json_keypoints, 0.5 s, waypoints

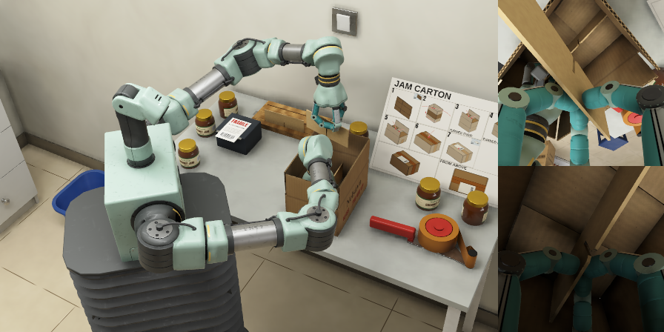R 504 100 55, 10 13 -99, 78 -62 0, 1, tips 0 -10 132, 6 5 131, -6 5 130. L 561 193 253, 4 -11 -99, 82 58 -3, 0, tips 0 10 132, 5 -5 132, -5 -5 131. Base. Camera 153 -1205 1380, 8 75 -65, 98 -17 -7
{"right": {"points": [491.4, 84.3, 173.2, 495.9, 106.8, 54.9, 512.0, 94.0, 54.9], "thumb": [0.0, -9.6, 132.0], "index": [5.5, 5.2, 130.6], "middle": [-5.6, 5.2, 130.4]}, "left": {"points": [556.6, 206.8, 372.4, 569.2, 199.3, 252.9, 552.7, 187.7, 253.6], "thumb": [0.0, 9.5, 132.0], "index": [5.2, -5.1, 131.6], "middle": [-5.4, -5.2, 131.3]}, "base": [0.0, 0.0, 0.000]}

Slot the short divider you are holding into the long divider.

{"right": {"points": [491.2, 84.4, 173.2, 490.4, 111.1, 55.0, 517.1, 89.8, 55.0], "thumb": [0.0, 10.4, 116.0], "index": [-15.5, -8.8, 107.6], "middle": [14.6, -9.0, 107.7]}, "left": {"points": [571.2, 176.0, 371.0, 590.2, 172.8, 251.2, 561.3, 151.7, 252.5], "thumb": [0.0, -9.8, 115.6], "index": [-16.8, 9.8, 106.5], "middle": [16.5, 9.8, 106.2]}, "base": [0.0, 0.1, 0.000]}
